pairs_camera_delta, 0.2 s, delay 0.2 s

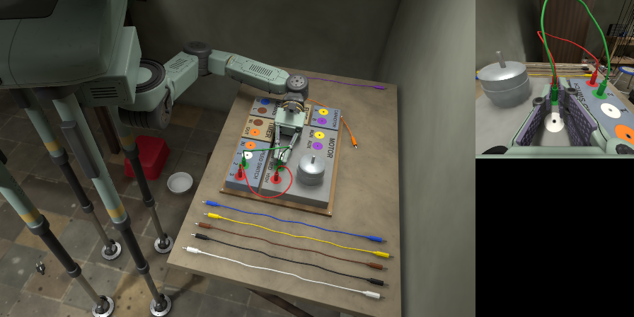R 119 -3 1021, -26 86 -45, -97 -21 15, 11. Base. Camera 845, 0 -65 -76

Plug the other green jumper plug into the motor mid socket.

position x=+0 y=-1 z=-1 grip=+15 | base forward=+0 left=+0 turn_left=+0.0
